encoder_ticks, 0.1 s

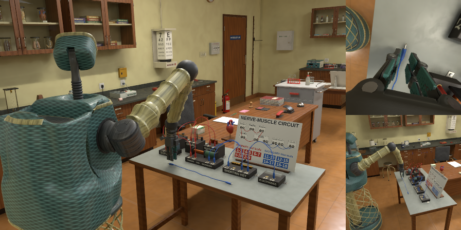R joints 120 11 27 97 -49 -36 152, 762 -80 59, 1 3 -100, 97 -25 0, 22. Torso joints 678. Base. Camera -933 -927 817, 87 43 -24, 43 -90 -4
3413,2172,2350,3156,1495,1637,3773,22,678,0,0,2048

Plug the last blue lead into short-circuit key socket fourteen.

3406,2239,2372,3182,1494,1703,3735,22,678,0,0,2048
